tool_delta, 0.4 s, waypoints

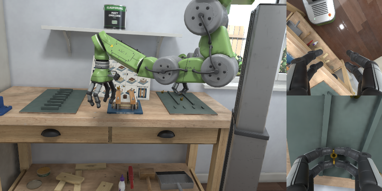R 297 426 1624, 0 100 0, -96 0 -29, 2, tips 19 -10 131, 18 8 131, -18 8 131, -18 -9 131. L -162 299 933, 0 100 1, -56 1 -83, 60, tips 18 38 147, 18 -38 147, -18 -38 146, -18 38 146. Base. Camera 1323, 2 27 96, 100 -6 0

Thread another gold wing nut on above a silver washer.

R499500496500500500498t499518485i500473476m500472476r500529476 L500500500500500500501i500500500m500500500r500500500 B500500500
